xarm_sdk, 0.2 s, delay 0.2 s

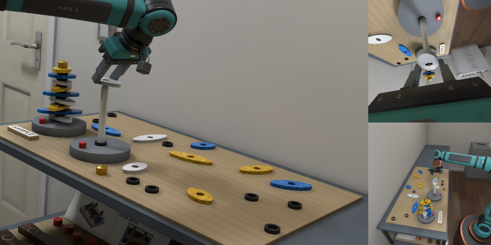R 607 81 206, -17 62 -76, -97 -26 0, 45. Base. Camera 61 -1079 417, 55 80 -23, 84 -54 11
arm.set_servo_cartesian([607.1, 81.0, 205.7, 179.8, 40.2, -75.1])
arm.set_gripper_position(345)
base.move(0.0, 0.0, 0.0)

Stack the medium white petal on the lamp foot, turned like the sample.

arm.set_servo_cartesian([607.2, 81.7, 198.1, 180.0, 39.9, -74.6])
arm.set_gripper_position(266)
